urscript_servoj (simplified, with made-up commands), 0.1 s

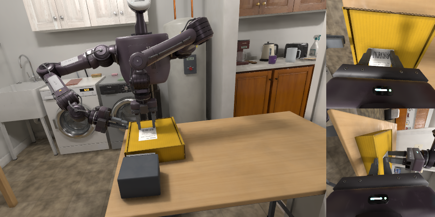R joints 35 78 -64 116 -28 36 -50, 384 -131 83, 5 93 -38, 2 38 93, 14. L joints 106 7 -111 99 -69 13 1, 414 -27 79, 0 0 -100, 1 100 0, 54. Torso joints 682. Base. Camera 1169 -1 436, -93 7 -35, 10 99 -8
right: servoj([0.6186, 1.3698, -1.1204, 2.0200, -0.4967, 0.6297, -0.8735])
right: rq_move(223)
left: servoj([1.8497, 0.1182, -1.9366, 1.7303, -1.2002, 0.2209, 0.0234])
left: rq_move(130)
set_torso([0.682])
set_base([0.000, 0.000, 0.0000])

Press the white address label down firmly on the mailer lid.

right: servoj([0.6190, 1.3688, -1.1206, 2.0186, -0.4973, 0.6301, -0.8740])
left: servoj([1.8345, 0.1133, -1.9467, 1.7223, -1.1911, 0.2084, 0.0199])
set_base([0.000, 0.000, 0.0006])
